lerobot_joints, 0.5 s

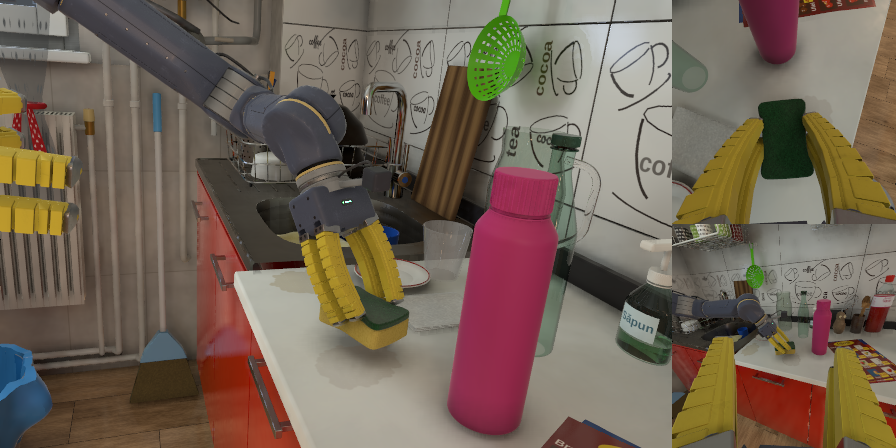R joints 37 51 -50 111 130 -25 133, 589 -120 258, 40 91 -7, 90 -41 -17, 110. L joints 48 34 -59 91 -160 75 8, 722 188 52, 53 -19 -83, -34 -94 0, 48. Camera 923 -374 337, -39 87 -29, 90 43 8
{"right_j1.pos": 36.9, "right_j2.pos": 50.9, "right_j3.pos": -49.6, "right_j4.pos": 110.6, "right_j5.pos": 130.1, "right_j6.pos": -25.3, "right_j7.pos": 132.7, "right_grip.pos": 100, "left_j1.pos": 48.4, "left_j2.pos": 33.9, "left_j3.pos": -59.1, "left_j4.pos": 90.6, "left_j5.pos": -160.4, "left_j6.pos": 74.9, "left_j7.pos": 8.4, "left_grip.pos": 43}

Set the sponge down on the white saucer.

{"right_j1.pos": 36.9, "right_j2.pos": 50.9, "right_j3.pos": -49.6, "right_j4.pos": 110.7, "right_j5.pos": 130.1, "right_j6.pos": -25.3, "right_j7.pos": 132.7, "right_grip.pos": 100, "left_j1.pos": 62.4, "left_j2.pos": 41.2, "left_j3.pos": -83.0, "left_j4.pos": 95.3, "left_j5.pos": -163.8, "left_j6.pos": 74.9, "left_j7.pos": 45.0, "left_grip.pos": 41}
